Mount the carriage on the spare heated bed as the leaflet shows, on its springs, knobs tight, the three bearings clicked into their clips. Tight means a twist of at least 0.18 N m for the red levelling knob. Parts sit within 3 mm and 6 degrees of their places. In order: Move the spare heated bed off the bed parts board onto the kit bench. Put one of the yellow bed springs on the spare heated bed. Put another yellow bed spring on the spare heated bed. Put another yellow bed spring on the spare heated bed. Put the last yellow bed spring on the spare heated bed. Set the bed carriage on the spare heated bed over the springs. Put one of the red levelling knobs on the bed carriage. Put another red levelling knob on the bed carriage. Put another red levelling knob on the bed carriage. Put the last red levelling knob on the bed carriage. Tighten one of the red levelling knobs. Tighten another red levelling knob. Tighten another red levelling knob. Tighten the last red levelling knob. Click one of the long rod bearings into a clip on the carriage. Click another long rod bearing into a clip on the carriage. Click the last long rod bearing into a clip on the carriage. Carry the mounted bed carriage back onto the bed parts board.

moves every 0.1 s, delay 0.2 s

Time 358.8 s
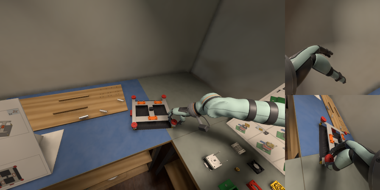C542 R549605320500600500417500557025t513520604i520557605m505558605e629542269 L375509317473571565526570434079t512507604i518415606m503415605e374527209 E488530

R501502498t502508499
R500504499
R500504500
R501504500
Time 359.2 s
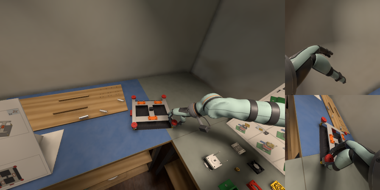C542 R549606319500600500417500556025t513520604i520557605m505558605e629542269 L375509317473571565526570434079t512507604i518415606m503415605e374527209 E488530

hold
hold
R500498498
hold
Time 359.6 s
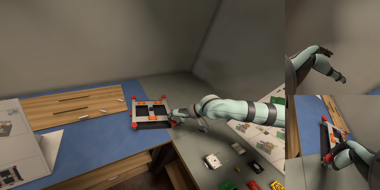C542 R549607319500600500417500556025t514520605i520557605m505557605e629543269 L375509317473571565526570434079t512507604i518415606m503415605e374527209 E488530

L502502501500501498500
L508509507500503493500
L517519516499505487500e495513519
L530529525498508481500e495517527
